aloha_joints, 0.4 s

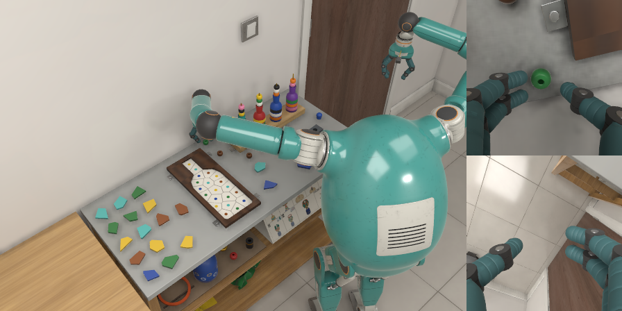R joints 111 77 -64 105 106 -101 -6, 477 -242 253, 0 0 -100, 48 88 1, 45, tips 0 -32 145, 12 30 146, -12 31 146. L joints 85 94 -84 82 -78 61 108, 502 544 33, 10 2 -99, -21 98 0, 34, tips 0 26 145, 12 -26 146, -12 -25 147. Torso joints 415. Base. Camera -985 605 1434, 69 -8 -71, -16 -99 -4
[1.488, 1.648, -1.469, 1.425, -1.363, 1.073, 1.884, 0.27, 0.000, 0.026, 0.145, 0.012, -0.026, 0.146, -0.012, -0.025, 0.147, 1.932, 1.348, -1.114, 1.827, 1.855, -1.770, -0.097, 0.36, 0.000, -0.032, 0.145, 0.012, 0.030, 0.146, -0.012, 0.031, 0.146, 0.415, 0.000, 0.000, 0.000]

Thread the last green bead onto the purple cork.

[1.461, 1.629, -1.475, 1.419, -1.369, 1.039, 1.889, 0.17, 0.000, 0.019, 0.145, 0.012, -0.020, 0.146, -0.012, -0.018, 0.147, 1.932, 1.348, -1.114, 1.827, 1.855, -1.770, -0.097, 0.36, 0.000, -0.032, 0.145, 0.012, 0.031, 0.146, -0.012, 0.030, 0.146, 0.415, 0.000, 0.000, 0.000]
